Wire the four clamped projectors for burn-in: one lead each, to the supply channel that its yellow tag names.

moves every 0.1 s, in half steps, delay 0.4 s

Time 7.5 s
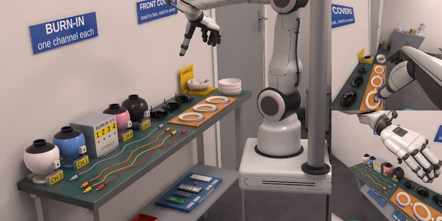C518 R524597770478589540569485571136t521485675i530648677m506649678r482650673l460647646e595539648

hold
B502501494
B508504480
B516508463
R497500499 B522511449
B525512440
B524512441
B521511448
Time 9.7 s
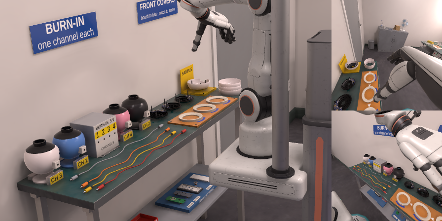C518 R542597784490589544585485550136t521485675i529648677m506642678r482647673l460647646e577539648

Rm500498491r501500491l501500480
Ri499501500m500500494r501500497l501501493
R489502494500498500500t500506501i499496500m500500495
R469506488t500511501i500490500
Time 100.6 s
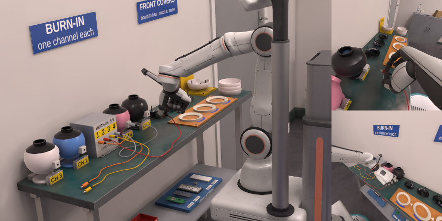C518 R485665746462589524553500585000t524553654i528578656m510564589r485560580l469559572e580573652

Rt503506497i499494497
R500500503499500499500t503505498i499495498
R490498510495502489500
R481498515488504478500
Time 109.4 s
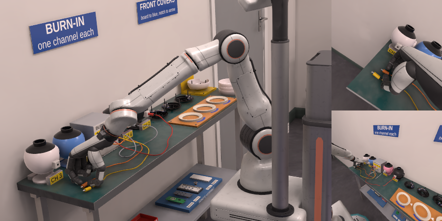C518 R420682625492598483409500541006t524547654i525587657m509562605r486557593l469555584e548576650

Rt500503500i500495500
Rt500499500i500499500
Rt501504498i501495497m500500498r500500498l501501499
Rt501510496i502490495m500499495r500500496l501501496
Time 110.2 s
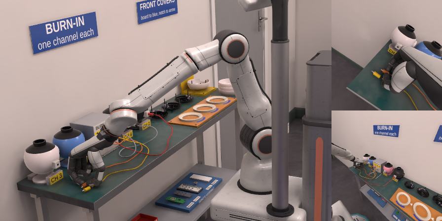C518 R420682625492598483409500541000t524551654i526579656m509562604r486557593l469556584e548576650

R515446516489528505500m500500496r500501496l500501497
R521454522486538508500m500500496r500501496l500501497
R523462525487544509500
R522472526490548510500m500501496r500501496l500501497
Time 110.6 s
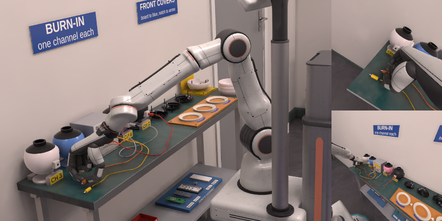C518 R420678626491598482411500545000t524553654i528578656m509561597r486557587l470557578e549575651

R522480526491550508500
R522486526496550507500
R522490526497550506500m500502498r499502498l500501499
R522492526498552504500
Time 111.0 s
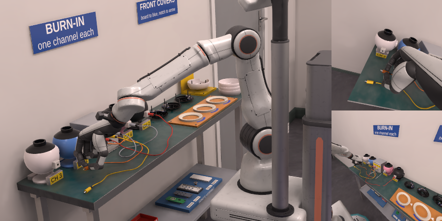C518 R423668630478595477428500569000t524553654i528578656m509561593r486558583l469558575e558574652

R520496528500552503500
R519498529500552503500
R517498527500552500500
R515498530500552500500
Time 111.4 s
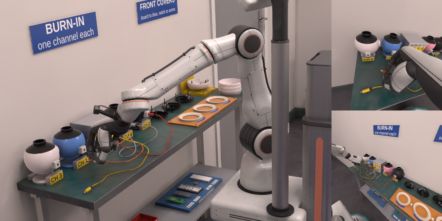C518 R427665637464592484459500591000t524553654i528578656m509564590r486560580l469559573e560573652

R512500530501552501500
R509500533501552504500
R503502535503550506500
R492508538503542503500
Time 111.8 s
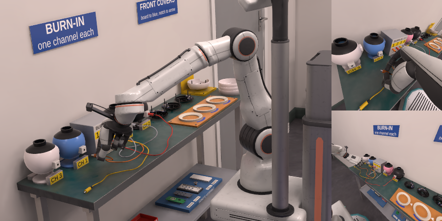C518 R431664643458591499497500600000t524553654i528578656m509564589r485560580l469560573e555574649

R480512540503536503500
R475514535501524501500
R474514525501512501500
R485508514
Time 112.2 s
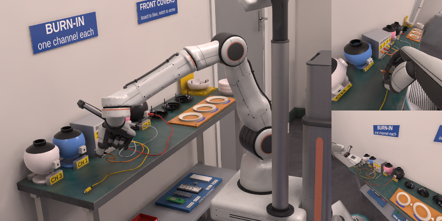C518 R432664652457589515534500594000t524553654i528578656m509564589r485560580l469560573e545577646

hold
Rt502510496i500490495r500501499
Rt502506497i500494497l501500499
Rt501505498i500495498
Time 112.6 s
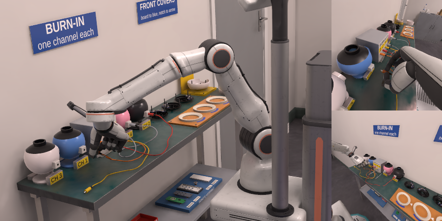C518 R426667658459589523548500588000t524553654i528578656m509564589r485560580l469560573e535582644

hold
hold
R490496507493502490500
R478496512488502478500
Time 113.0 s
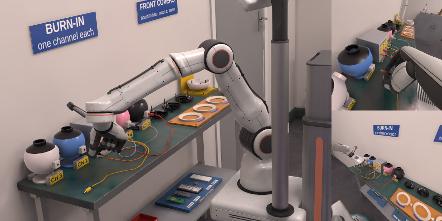C518 R426667659459588523548500588000t524552654i526578656m509564589r486561579l469560572e534582644

R475496515485504475500t501507497i501493496
R480496513487504480500t501508497i501492496l500500501
R484496512493502490500t502509496i502491495
R487498509t502510495i502490494
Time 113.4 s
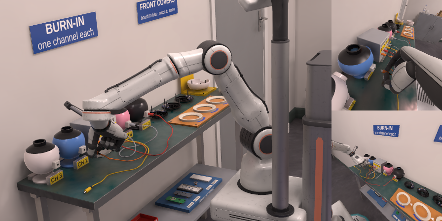C518 R425667659464591520549500587000t524552654i526578657m509564589r486561579l469560572e533583644

R490496507500498500500t502511495i502489494
R493492504t502512495
R497494503501500501500i502488494
Rt503512494
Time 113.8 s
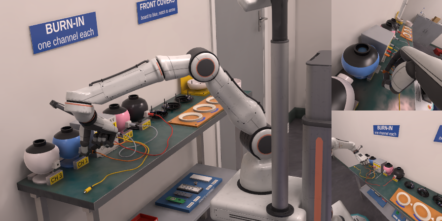C518 R421667661477596514551500586000t524552654i526578656m509564589r486561579l468560572e523588645

Ri503487493
hold
Rt503515493i503485491
R494496503497504497500t504523488i504478485m500500501r500500501l501499500
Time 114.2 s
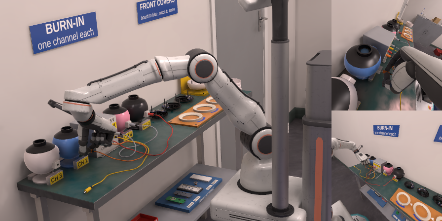C518 R420667662477596514550500586000t523553654i526578656m509564589r486561579l468560572e522589645

R491494503497508494500t504524487i504476484
R490496507499506496500t505525487
R488496511r500501499
R487498512i505475483m500500499
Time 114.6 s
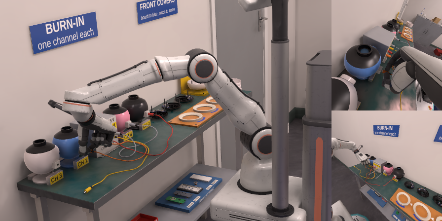C518 R419666662477596514551500586000t523553654i526578656m509564589r486561579l468560572e522589645

R488498511
R490498510
hold
hold
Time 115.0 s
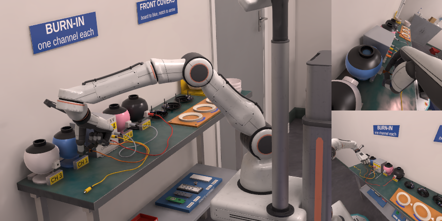C518 R418666662480597514554499584000t522554654i526578657m509564590r486561580l469559572e518592645

R493498507t505521489i504478487l500501500
R496498507t505517491i503482489
R500498503501498504500t505514493i503485491
R504498502503496506500t504512494i502487493l501500500
Rt503511495i500488493
R501498501501498501500t502510495i499489494
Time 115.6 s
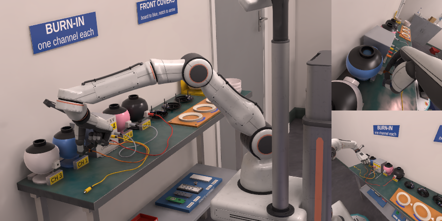C518 R418666662480597514554499584000t522554654i526578657m509564589r486561579l468559572e517592645

R501498501
Rt503509496i502490495
Ri502490495
hold
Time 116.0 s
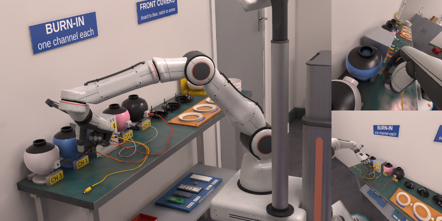C518 R418666663477596515553500585000t523554654i527578657m509564589r486561579l469560572e519591645

Rt501504498i500495498
Rt499500500i499500500
Rt500499500i500501500
R503500500501500501500t500498500i500502500
R504500499t500498500i500502500
R509498497501500504500t500497500i500503500
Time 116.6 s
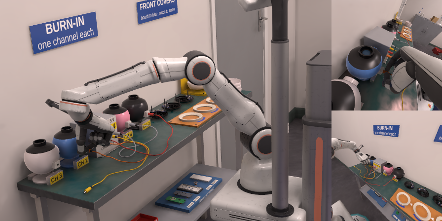C518 R418666663477596515553499585000t523553654i527578657m509564589r486561579l469560572e520590645

R516490491503496506500t501492500i499509499m500498506r500498505l501498504
R525478480501490504500t501493500m500497510l500498504
R531470463501480504500t501497500i498505499m500498512r500497510l501497508
R531472449501466504500i499501500m500500509r500499506l500499505
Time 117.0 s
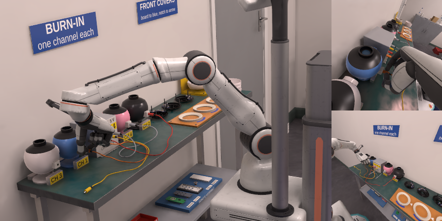C518 R418666662476596516552499585000t523551654i526581657m509564589r486561579l469560572e520590644

R530478442503456506500m500501506r500500505l500500505
R525486441503452506500r500500503l500500502
R519496444501452504500i500499500m500500503r500500503l501500502
R516502444500450506500l501500502
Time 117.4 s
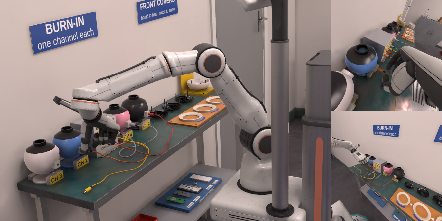C518 R423662656470595514542500591009t524545654i525589656m509561600r486558587l469557578e528585644

R514504448498450507500r500499502l501500502
R514508448497450506500
R512514448497450506500r500499502l500499501
R510518449497450506500l500499501
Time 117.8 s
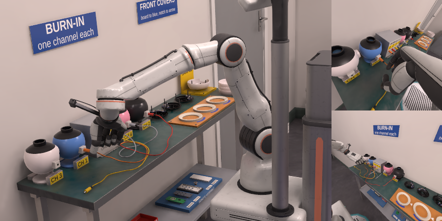C518 R427660642464593503506499600008t524545654i525588657m509562605r486558591l469557582e544578645

R507524452497450503500
R503530456499454501500
R498536469500464500500
R492538486500476497500l501500500
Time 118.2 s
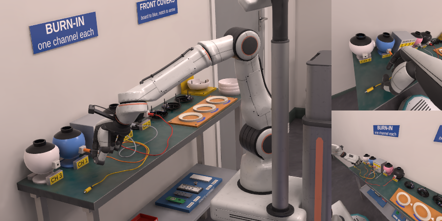C518 R429663630462592488469499595008t524545654i525588657m509561605r486557594l469556584e556574649

R492530497502486496500
hold
R500500503
R500498503
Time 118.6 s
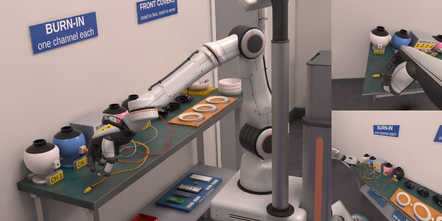C518 R430671620468592477441499581008t524545654i525588657m509561605r486557594l469556584e561573651

hold
hold
hold
hold
hold
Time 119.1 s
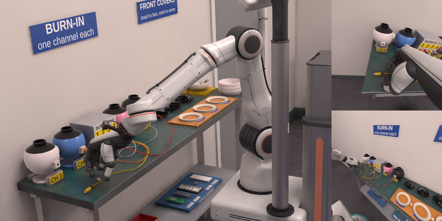C518 R429674620470592476438500578008t524545654i525588657m509561605r486557594l470556584e559573651

R492498494504502496500t501499500
R483500488507502490500
R481508482510502485500
R481516482513500482500
R482524484513500485500
R488530490509500489500
R493526496504500493500
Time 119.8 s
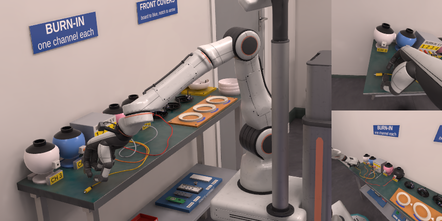C518 R427674619473594479439500579009t524545655i525588657m509561605r486557594l470556584e555574649

R499520499
R500510500
hold
Ri500501500
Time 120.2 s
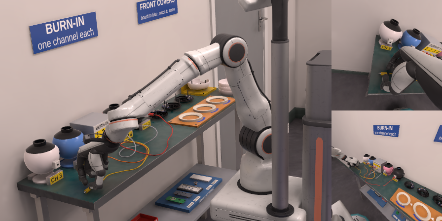C518 R424679616484598488439500579009t525545655i525588657m509561605r486557594l470556584e544578643

hold
Rt499503500i500498500
Rt499505500i500496500
Rt500505500
Ri500495500
Rt500502500i500496500
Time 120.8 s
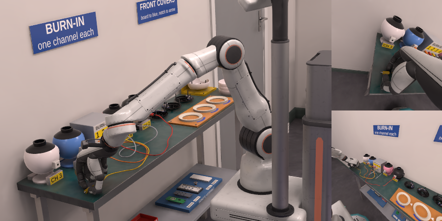C518 R423682616485598489439500579009t525545654i525588656m509562605r486557594l470556584e542579642

R503500500i500496500
Rt500502500i501495500
Rt500499500i500501500
Rt501503499i501497498m500500498r500500498l500500499
